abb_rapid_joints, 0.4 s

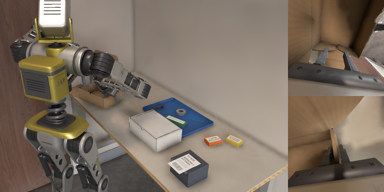R joints 47 22 -83 104 14 -93 95, 437 -69 35, 55 -16 -82, -28 -96 0, 23. L joints 94 30 -120 88 94 -62 -51, 475 152 82, 1 0 -100, -95 31 -1, 48. Torso joints 461. Base. Camera -962 -825 865, 82 33 -46, 38 -93 1
T_ROB_R: MoveAbsJ [46.7,22.2,-83.2,104.2,14.0,-93.0,95.2], vmax, fine, tool0;
T_ROB_R: g_MoveTo 22.8;
T_ROB_L: MoveAbsJ [94.0,29.6,-119.9,88.3,94.5,-62.0,-51.4], vmax, fine, tool0;
T_ROB_L: g_MoveTo 48.2;
Set_torso [460.7];
Set_base [0.0,0.0,0.0];

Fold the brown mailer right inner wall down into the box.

T_ROB_R: MoveAbsJ [46.7,22.3,-83.2,104.1,14.0,-92.8,95.2], vmax, fine, tool0;
T_ROB_R: g_MoveTo 0.0;
T_ROB_L: MoveAbsJ [93.0,29.3,-120.3,87.6,94.4,-61.7,-51.7], vmax, fine, tool0;
T_ROB_L: g_MoveTo 48.4;
Set_base [-0.1,0.0,0.0];
